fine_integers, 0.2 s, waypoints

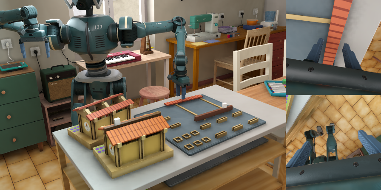R 350 -225 355, 0 0 -100, 0 -100 0, 110. L 201 515 52, 1 0 -100, -89 -45 -1, 46. Base. Camera 1804 352 718, -93 -3 -38, -2 100 -4
35027,-22493,35544,-31413,-3,1,11000,20133,51497,5236,-26747,16371,-61,4572,0,0,0

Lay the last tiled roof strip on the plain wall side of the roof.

35073,-22506,35527,-31414,-2,3,11000,20133,51497,3736,-26774,16196,-82,4572,-16,29,-3
